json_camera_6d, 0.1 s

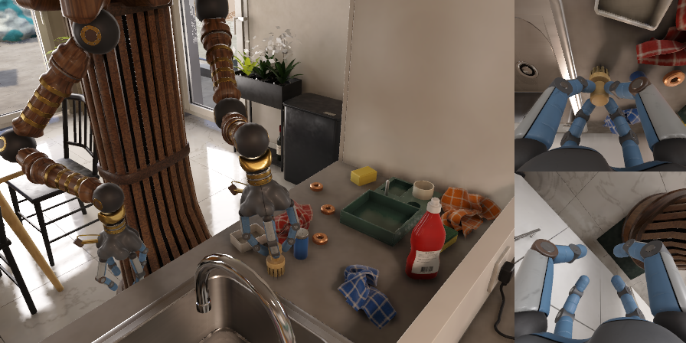R -396 318 1328, 3 88 48, 60 -40 69, 70, tips 0 -45 179, 45 0 179, 0 45 179, -45 0 179. L 44 189 1104, 20 92 32, -2 -32 95, 29, tips 0 23 178, 25 0 179, 0 -25 178, -23 0 179. Base. Camera 1686, -3 -88 -48
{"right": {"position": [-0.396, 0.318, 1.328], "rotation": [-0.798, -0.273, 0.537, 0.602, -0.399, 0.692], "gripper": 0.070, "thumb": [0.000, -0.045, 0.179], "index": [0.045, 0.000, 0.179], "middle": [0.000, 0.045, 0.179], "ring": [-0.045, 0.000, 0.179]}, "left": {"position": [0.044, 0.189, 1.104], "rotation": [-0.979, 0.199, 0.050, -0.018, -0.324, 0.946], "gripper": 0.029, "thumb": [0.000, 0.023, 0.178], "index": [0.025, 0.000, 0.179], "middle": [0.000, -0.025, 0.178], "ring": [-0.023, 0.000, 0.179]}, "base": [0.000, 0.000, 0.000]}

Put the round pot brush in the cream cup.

{"right": {"position": [-0.396, 0.318, 1.328], "rotation": [-0.798, -0.274, 0.537, 0.602, -0.398, 0.692], "gripper": 0.070, "thumb": [0.000, -0.045, 0.179], "index": [0.045, 0.000, 0.179], "middle": [0.000, 0.045, 0.179], "ring": [-0.045, 0.000, 0.179]}, "left": {"position": [0.044, 0.177, 1.096], "rotation": [-0.979, 0.199, 0.050, -0.017, -0.323, 0.946], "gripper": 0.014, "thumb": [0.000, 0.015, 0.174], "index": [0.010, 0.000, 0.172], "middle": [0.000, -0.014, 0.173], "ring": [-0.009, 0.000, 0.172]}, "base": [0.000, 0.000, 0.000]}
